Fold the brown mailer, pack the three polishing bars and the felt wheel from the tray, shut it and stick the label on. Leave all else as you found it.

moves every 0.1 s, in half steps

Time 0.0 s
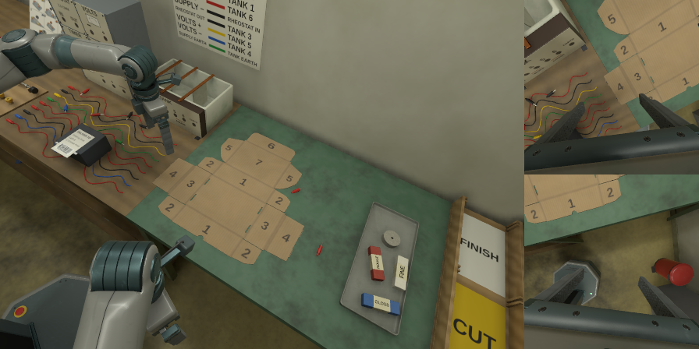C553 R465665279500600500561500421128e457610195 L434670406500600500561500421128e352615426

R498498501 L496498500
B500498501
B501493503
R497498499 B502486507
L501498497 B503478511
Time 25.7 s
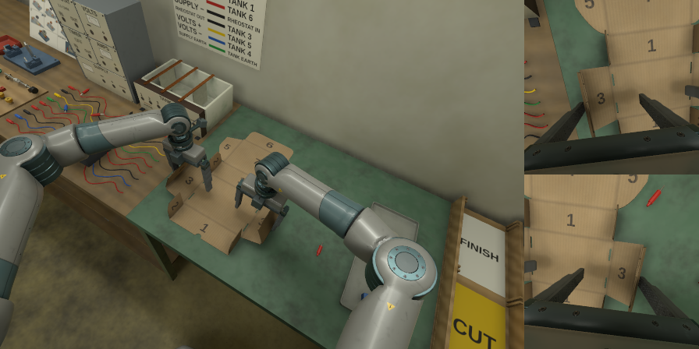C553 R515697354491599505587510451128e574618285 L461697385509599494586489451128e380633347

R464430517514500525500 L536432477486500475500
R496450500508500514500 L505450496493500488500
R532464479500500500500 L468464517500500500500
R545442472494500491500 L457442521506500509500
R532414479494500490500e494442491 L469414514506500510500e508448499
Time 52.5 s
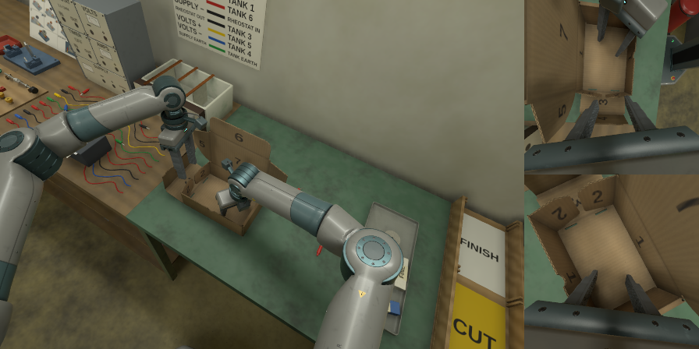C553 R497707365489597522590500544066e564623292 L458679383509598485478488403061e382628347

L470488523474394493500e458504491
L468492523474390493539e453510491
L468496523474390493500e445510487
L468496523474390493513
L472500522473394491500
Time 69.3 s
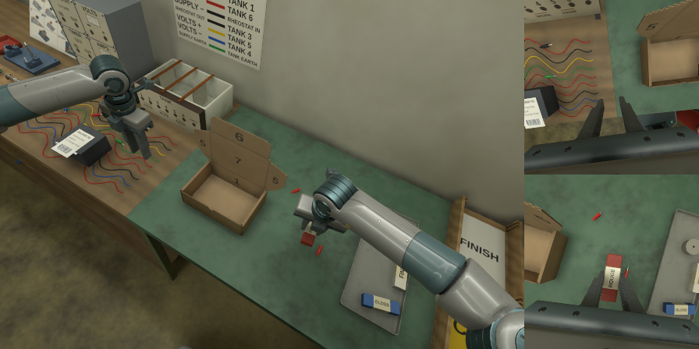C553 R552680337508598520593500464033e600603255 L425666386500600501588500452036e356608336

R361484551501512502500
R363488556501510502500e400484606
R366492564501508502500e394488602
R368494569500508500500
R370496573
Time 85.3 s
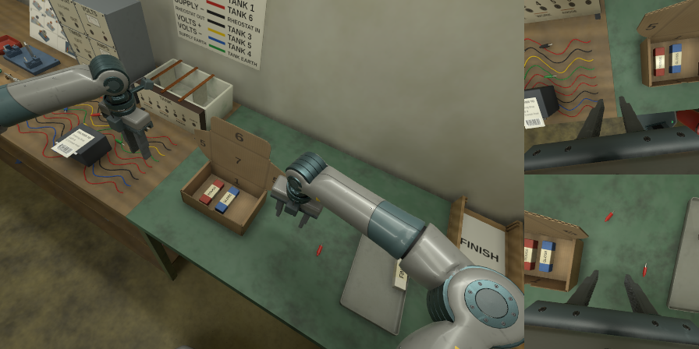C553 R542679341506599512589500454061e588601268 L425666386500600501588500452036e356608336

R634508441494496502500e575520419
R636512446494496502500e567518420
R637512450494496502500
R639514454494498502500
R639516456494498502500
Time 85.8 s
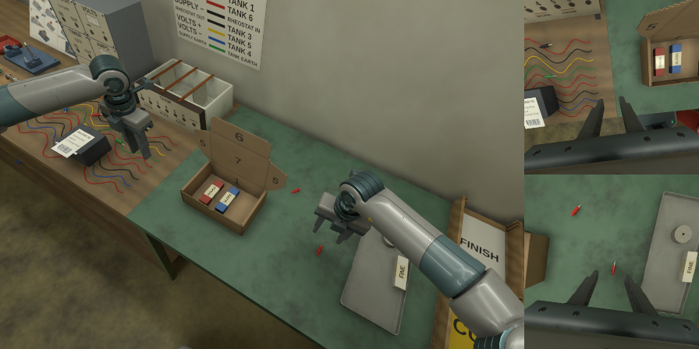C553 R569681331504600508590500456061e603605251 L425666386500600501588500452036e356608336

R639516456494498500500
R639516456494498500500
R638514456494498500500e531522443
R638516456494498502500e527520448
R638516456494496502500
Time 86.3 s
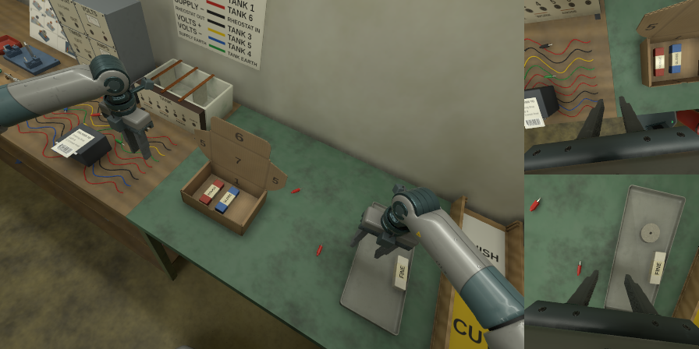C553 R597685323502600504590500457061e611611237 L425666386500600501588500452036e356608336

R638516456494496502500
R638516456
R639514456496498500500
R632514459496498500500
R595510469
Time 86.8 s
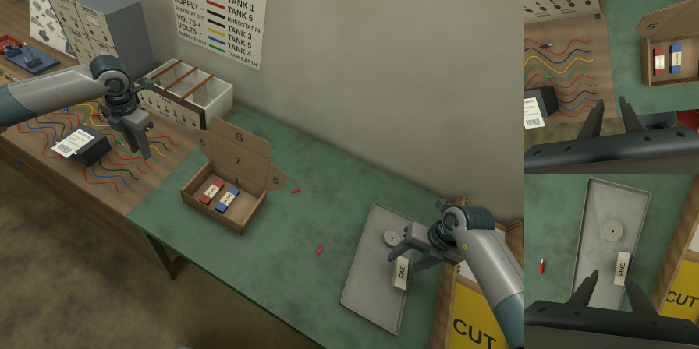C553 R624688315500600501591500459061e614616230 L425666386500600501588500452036e356608336

hold
hold
hold
hold
R499498498500500500500
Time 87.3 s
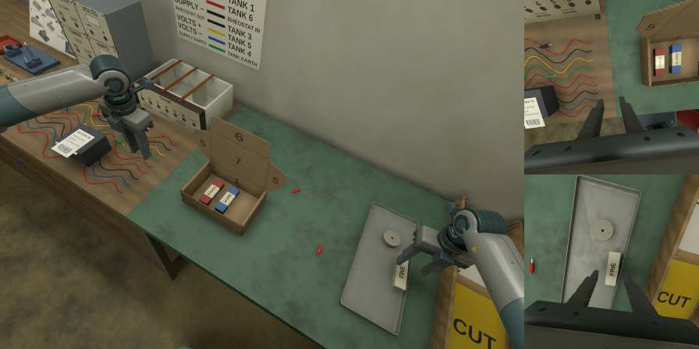C553 R628689313500600500591500460061e615617229 L425666386500600501588500452036e356608336

hold
hold
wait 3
R496498500
hold
hold
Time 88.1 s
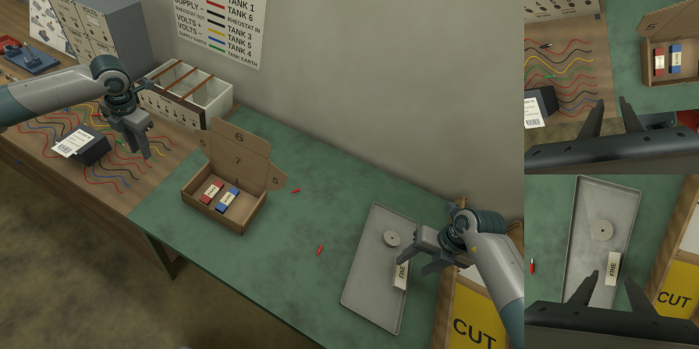C553 R628689314500600500591500460061e615617229 L425666386500600501588500452036e356608336

hold
hold
R500538500500500500484e497510514
R500576500
R500590500
R498572501
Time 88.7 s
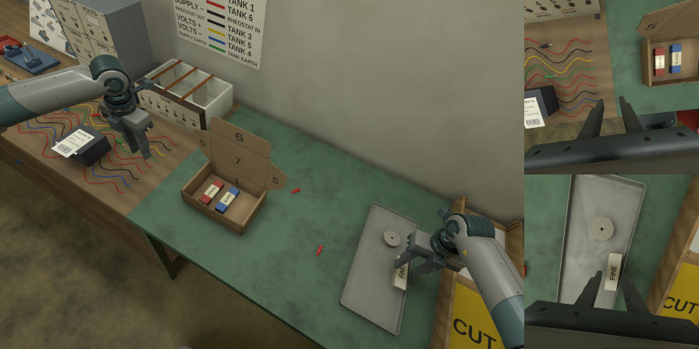C553 R628698314500600500591500460045e615620230 L425666386500600501588500452036e356608336

R491540504
R481516505
R473504508
R471502509
R481510507
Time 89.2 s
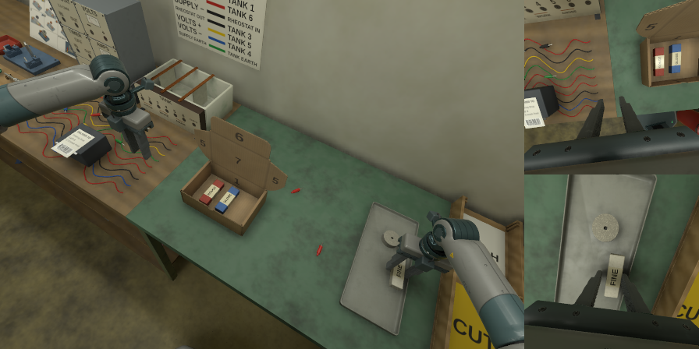C553 R625703315500600500591500460045e615622232 L425666385500600501588500452036e356608336

R492516501
R499516498
hold
hold
hold
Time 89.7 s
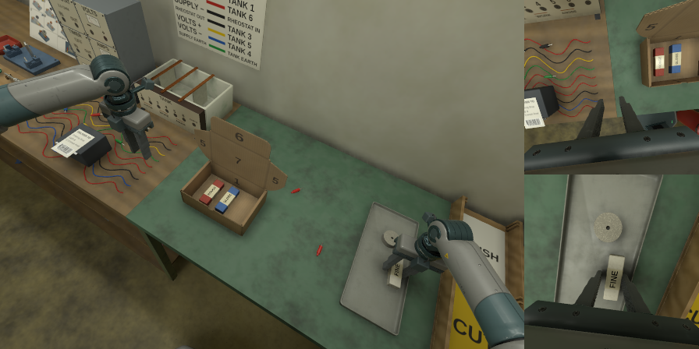C553 R625706316500600500591500460045e614623232 L425666386500600501588500452036e356608336

R497498499500500500460
R497498499500500500460
R497498499500500500460
R497498499500500500490
R499478498500500500490
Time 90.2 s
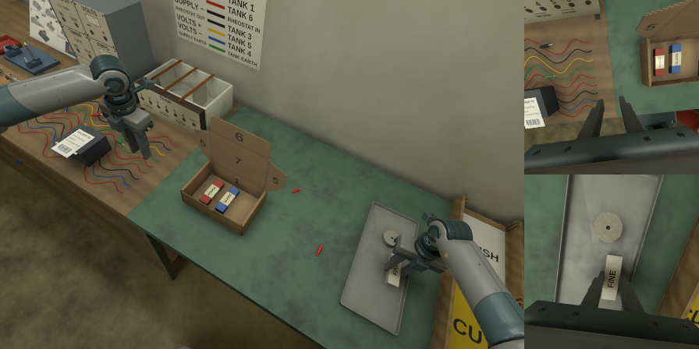C553 R625706316500600500591500460033e614623232 L425666386500600501588500452036e356608336

R499446498500500500490
R499414498
R497394499
R497406497e493460505
R497438499
